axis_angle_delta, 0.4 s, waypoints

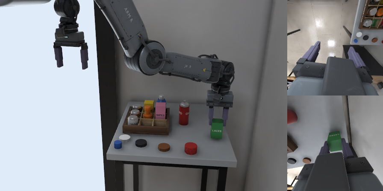R 435 -567 69, 0 -1 -100, 10 -99 1, 41. L 320 -21 288, 0 0 -100, 0 -100 0, 94. Base. Camera -601 -572 555, 90 26 -35, 28 -96 0

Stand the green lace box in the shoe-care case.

right position: -1.0 14.0 4.3; rotation: 0.22 -0.01 0.98 2.6; gripper: 4.0
left position: 0.0 0.0 0.0
base: 0.0 0.0 0.0
